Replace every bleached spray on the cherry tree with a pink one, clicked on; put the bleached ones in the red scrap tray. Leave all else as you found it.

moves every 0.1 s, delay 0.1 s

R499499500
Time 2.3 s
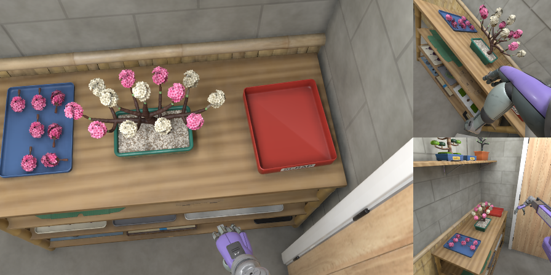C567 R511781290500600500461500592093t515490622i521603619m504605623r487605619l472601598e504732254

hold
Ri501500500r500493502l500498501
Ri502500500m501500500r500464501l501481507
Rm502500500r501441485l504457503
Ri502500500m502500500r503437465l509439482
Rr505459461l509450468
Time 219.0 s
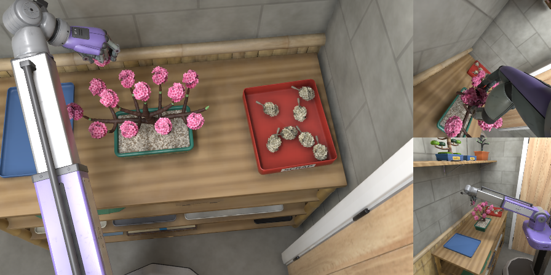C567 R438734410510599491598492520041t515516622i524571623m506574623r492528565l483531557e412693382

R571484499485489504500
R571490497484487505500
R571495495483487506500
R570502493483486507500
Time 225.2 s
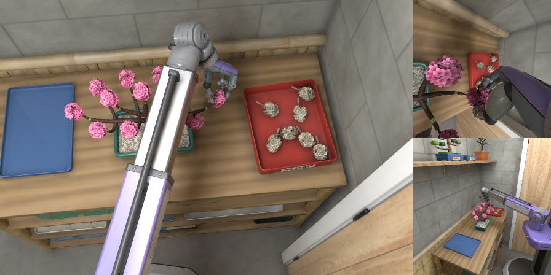C567 R508767397502580440571541557038t512518622i523571623m504571623r492529564l483531557e484717385

Rt508547478i497473492m501476490
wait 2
R499499500t507541483i499477493m502479491
R501498500t506537487i499479495m502481493
R501498500t505534488i499481495m502483493
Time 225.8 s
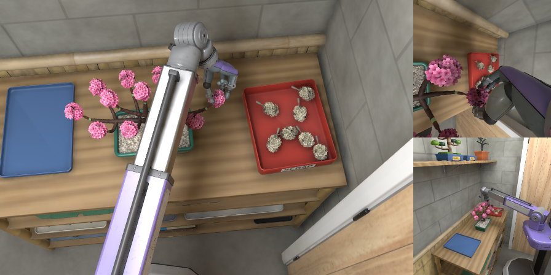C567 R508766397501580440571541557038t513518622i524571623m505571623r492529564l483531557e484717385

R500498500t503532490i498482496m500484494
Rt502530490i498483496m500485494
Rt502529492m500485495
Rt502528492i498484497m500486495
Rt501515497i499492499m500493498r500500499l501500500
R499499499t500501500i499500500m499500500r500500501l499500500
Rt500499500i500501500m500501500r499500500l500500501
Rr499500500l500500501
R500499499i500501500m500500499r500500499l501500500
Rt500499500m500500499
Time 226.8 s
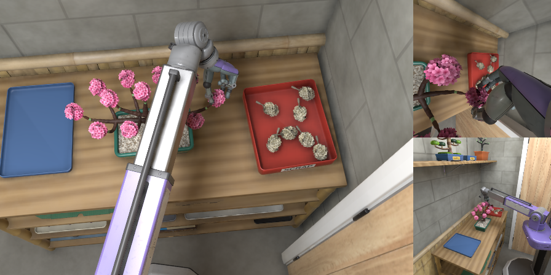C567 R508766397502580440571541557044t513515622i525574623m506575624r492529565l483531557e484716385

R501494501t500496499i500504499m500504499r501500500l501500501
R504485505t501494499i499508499m501508499r500500503l500500502
R510475505500501500500t501494500i499510500m501511499r499501510l500500508
R518467502501503500500t501494500i499511500m501511499l499500506
R528470487503506499500t501494501i500509500m500509500l499501509
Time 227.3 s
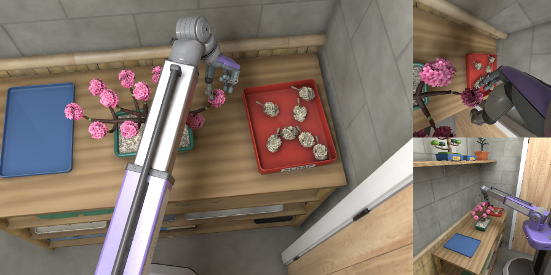C567 R511760399501580440571541557059t514510621i524583623m506584623r492529571l483531561e488709387

R539482464505509499500m500504501r499502505l499502507
R543495449505511499500t501498500l500502506
R541501446504511499500l500501502
R532502456502508498500r500500501l500500502
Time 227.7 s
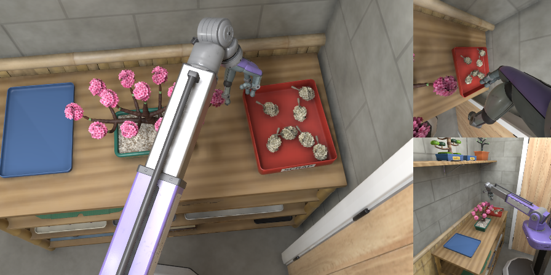C567 R525754385494584446578537550070t515505622i524590623m506590623r491531577l482532569e501706371

R523502468501505498500m500500499
R513501481
R506500491
R501500498499500500500
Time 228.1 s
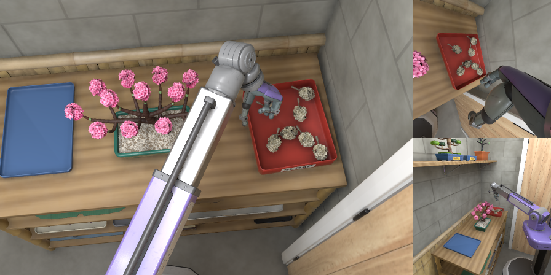C567 R534755373492585447582535545070t515505622i524590623m506590623r491531578l482532570e506707362

hold
hold
R499499499
hold
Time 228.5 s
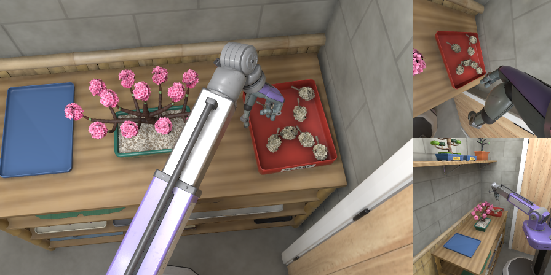C567 R534755373492584447582536545070t515505622i524590623m506590622r491531578l482532570e506707363

hold
hold
hold
hold
